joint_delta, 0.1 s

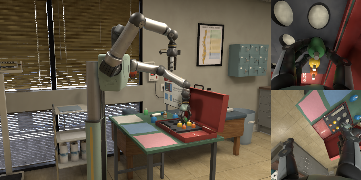R joints 149 11 -120 94 -70 56 78, 483 -50 533, 0 0 -100, 0 100 0, 126, tips 0 -75 145, 23 74 147, 0 74 147, -23 74 147. L joints 80 34 -108 67 -66 1 -23, 604 289 61, 0 1 -100, 84 54 0, 42, tips 0 32 145, 23 -23 147, 0 -28 146, -23 -9 147. Torso joints 836. Base. Camera 503 -1680 631, -17 97 -15, 99 17 0

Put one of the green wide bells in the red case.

L494495499491506500497485t500492498i500504499m500504499r500504498 B500500500
